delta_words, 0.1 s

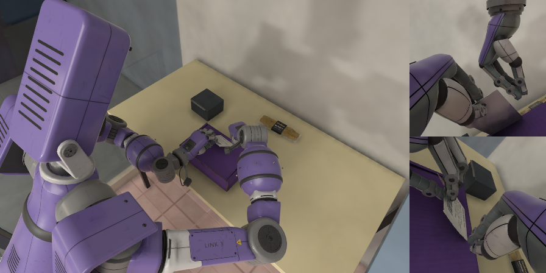R 107 761 585, 9 99 11, -28 -8 96, 0, tips 14 43 124, 22 52 126, 4 53 125, -12 51 122. L 20 746 589, 58 58 57, -42 81 -40, 0, tips 15 -43 123, 21 -53 124, 5 -53 125, -12 -49 120. Base. Camera 893, -1 77 63, 100 2 0

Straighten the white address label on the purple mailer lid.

R left 29 down 11 away 36 ccw 2 tipright 2t501503499i499496499m500500500r500500500 L left 10 down 25 near 11 tipaway 2 tipright 3t501488495i499509496m500505498r500499500
